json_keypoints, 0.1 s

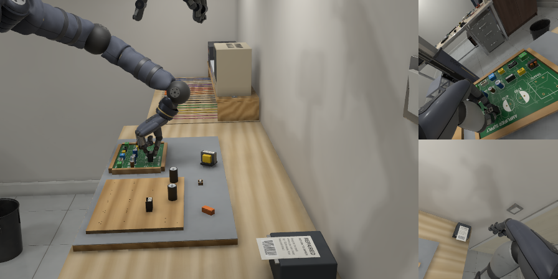R 591 12 528, 0 0 -100, 100 0 0, 96, tips 15 -12 123, 21 106 124, 4 106 125, -13 107 122, -28 104 102. L 327 491 62, 3 2 -100, 93 37 4, 0, tips 15 -35 124, 16 -56 126, 6 -45 67, -10 -42 59, -22 -40 54. Camera 878 -752 585, -26 91 -34, 96 27 -2
{"right": {"points": [591.2, 12.3, 648.1, 533.1, 12.3, 528.2, 649.1, 12.3, 528.1], "thumb": [15.0, -12.0, 123.1], "index": [21.1, 105.6, 124.2], "middle": [4.0, 106.3, 125.3], "ring": [-12.5, 106.7, 121.6], "little": [-28.1, 104.4, 102.2]}, "left": {"points": [323.1, 487.8, 181.8, 336.1, 494.3, 62.3, 317.1, 486.7, 61.5], "thumb": [14.8, -34.6, 124.4], "index": [16.1, -55.5, 125.7], "middle": [6.4, -44.7, 66.8], "ring": [-10.4, -41.5, 59.2], "little": [-21.7, -40.4, 53.9]}}

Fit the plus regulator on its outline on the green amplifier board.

{"right": {"points": [591.3, 12.2, 648.1, 533.3, 12.2, 528.1, 649.3, 12.2, 528.0]}, "left": {"points": [323.5, 487.5, 179.6, 336.3, 493.9, 60.0, 317.7, 486.6, 59.3], "thumb": [15.3, -35.6, 123.9], "index": [16.6, -53.5, 125.2], "middle": [6.4, -44.6, 66.6], "ring": [-10.6, -41.8, 58.9], "little": [-21.1, -40.0, 54.4]}}
